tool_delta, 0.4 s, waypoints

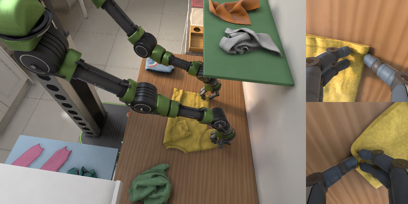R 353 951 321, 0 100 0, -91 0 42, 2, tips 0 -8 141, 12 11 144, -12 11 144. L 340 949 605, 0 100 0, 99 0 -11, 20, tips 0 19 145, 12 -18 146, -12 -18 146. Base. Camera 1766, 0 86 51, 100 0 0

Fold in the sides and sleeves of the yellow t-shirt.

R500507503500500500498t500514494i500487496m500487496 L501492503500500500491t500495501i500505501m500505501 B500500500
